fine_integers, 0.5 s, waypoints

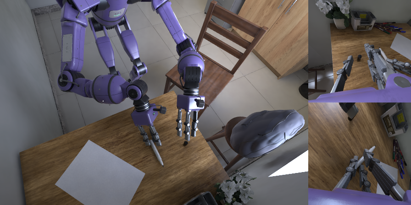R 794 -114 29, 67 0 -74, 54 -69 48, 12. L 842 28 80, 72 -35 -60, -17 -93 34, 43. Camera 968 -247 776, -41 26 -88, 45 89 6
79397,-11415,2855,24783,10636,9572,1232,84191,2775,8029,25122,-215,11259,4293

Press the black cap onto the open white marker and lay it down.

77582,-11477,2780,24826,10639,9508,1001,84201,2766,8006,25128,-210,11262,4292
